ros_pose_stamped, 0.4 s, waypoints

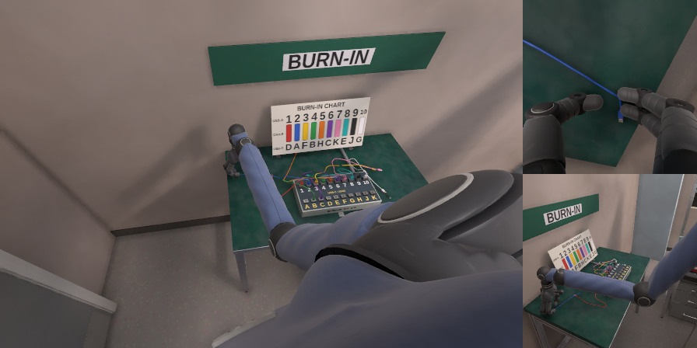R 831 -416 11, 0 0 -100, 21 98 0, 24, tips 0 -22 158, 15 21 160, -15 28 164. Base. Head -35 50. Camera 120 -50 952, 52 -36 -77, -57 -82 0
pose: {position: {x: 0.8312, y: -0.4159, z: 0.0115}, orientation: {x: 0.105, y: 0.995, z: 0.002, w: 0.002}}
gripper: {position: 0.0238}
thumb: {thumb_x: 0.0000, thumb_y: -0.0218, thumb_z: 0.1583}
index: {index_x: 0.0152, index_y: 0.0206, index_z: 0.1602}
middle: {middle_x: -0.0152, middle_y: 0.0285, middle_z: 0.1641}
base: {forward: 0.0000, left: 0.0000, turn_left: 0.000}
head: {pan: -0.610, tilt: 0.874}

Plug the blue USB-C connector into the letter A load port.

pose: {position: {x: 0.8344, y: -0.4148, z: 0.0127}, orientation: {x: 0.105, y: 0.994, z: 0.002, w: 0.002}}
gripper: {position: 0.0200}
thumb: {thumb_x: 0.0000, thumb_y: -0.0217, thumb_z: 0.1583}
index: {index_x: 0.0152, index_y: 0.0206, index_z: 0.1603}
middle: {middle_x: -0.0152, middle_y: 0.0209, middle_z: 0.1602}
base: {forward: -0.0001, left: 0.0000, turn_left: 0.000}
head: {pan: -0.607, tilt: 0.873}
